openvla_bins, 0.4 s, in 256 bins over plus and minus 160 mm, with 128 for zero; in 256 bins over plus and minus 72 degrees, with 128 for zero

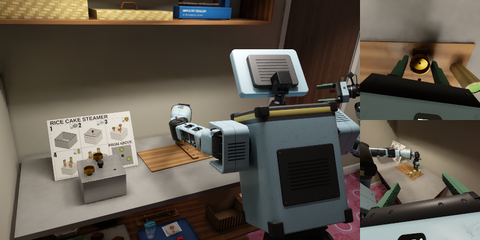R 694 -128 1443, -91 7 41, 27 -65 71, 110. L 12 133 1787, -4 93 38, 96 -7 27, 59. Base. Camera 1642, 4 -92 -38

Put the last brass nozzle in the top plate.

128 128 128 128 128 128 255 128 128 128 128 128 128 82 128 128 128
